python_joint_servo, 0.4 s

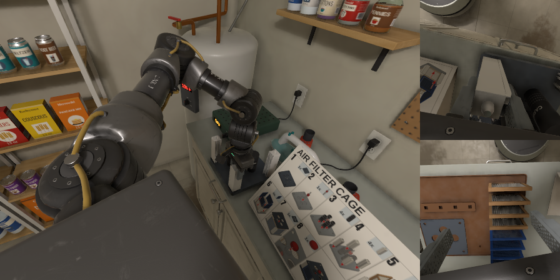R joints 148 62 -127 139 -82 28 161, 342 -390 1239, 0 0 -100, 0 100 0, 110. L joints 98 52 -122 114 -64 -6 137, 442 372 999, 0 0 -100, 20 98 0, 36. Torso joints 885. Base. Head 54 43. Camera 98 67 1586, 43 59 -68, 81 -59 0
right.servo_j([2.574, 1.078, -2.210, 2.432, -1.432, 0.489, 2.812])
right.gripper.move(0.110)
left.servo_j([1.711, 0.915, -2.138, 1.984, -1.115, -0.097, 2.390])
left.gripper.move(0.036)
torso.move(0.885)
base.move(0.000, 0.000, 0.000)
head.move(0.944, 0.754)

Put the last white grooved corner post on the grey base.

left.servo_j([1.711, 0.914, -2.138, 1.983, -1.115, -0.097, 2.391])
left.gripper.move(0.051)
head.move(0.942, 0.755)
